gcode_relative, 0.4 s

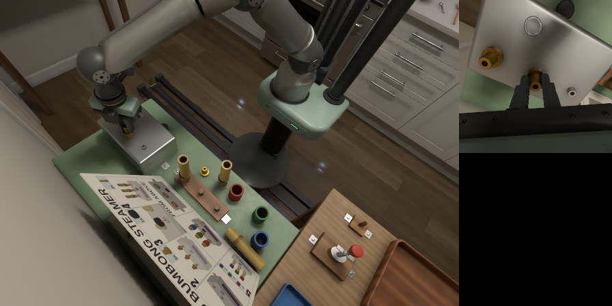R 630 -218 122, 0 0 -100, -52 85 0, 18. Camera 759 230 713, -42 -26 -87, -68 73 11

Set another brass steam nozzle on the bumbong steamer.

G91 G1 X0.0 Y0.0 Z0.0 A0.0 B0.0 C-48.8 S0.0
